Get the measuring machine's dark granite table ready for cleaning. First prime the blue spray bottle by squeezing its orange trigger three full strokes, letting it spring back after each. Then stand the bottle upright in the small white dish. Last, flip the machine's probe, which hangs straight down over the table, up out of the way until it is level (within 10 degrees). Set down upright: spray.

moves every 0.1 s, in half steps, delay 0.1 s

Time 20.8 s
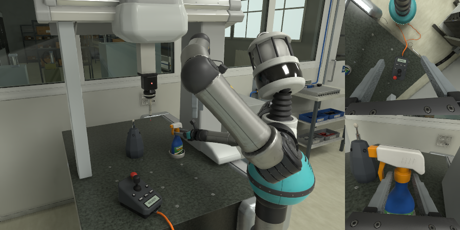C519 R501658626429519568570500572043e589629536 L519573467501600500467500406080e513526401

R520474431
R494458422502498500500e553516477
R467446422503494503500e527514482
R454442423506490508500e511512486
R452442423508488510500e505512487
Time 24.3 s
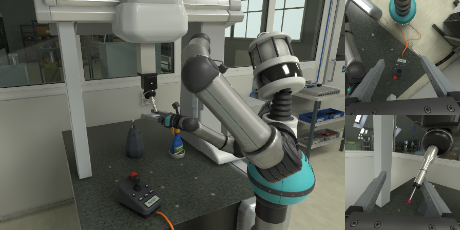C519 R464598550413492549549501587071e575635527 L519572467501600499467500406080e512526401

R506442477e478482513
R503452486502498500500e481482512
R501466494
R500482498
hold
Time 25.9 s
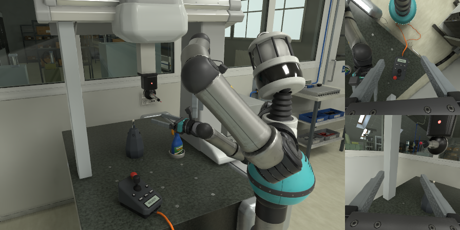C519 R480600530413491548548500588080e586642519 L519572467501600500467500406080e512526401

R517508479e516510485
R506502493e505504495
Re500502500
hold
hold
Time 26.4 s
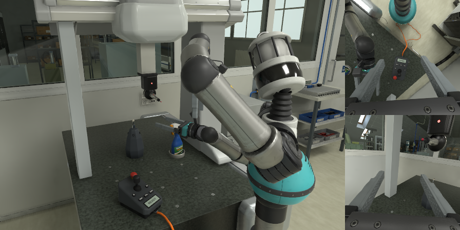C519 R482602528413491548549500587080e588644517 L519573467501600500467500406080e512526401

hold
hold
hold
hold
hold
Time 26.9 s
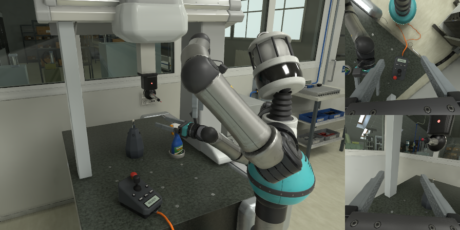C519 R482601528413491548549500587080e588644517 L519572467500600500467500406080e512526401

done
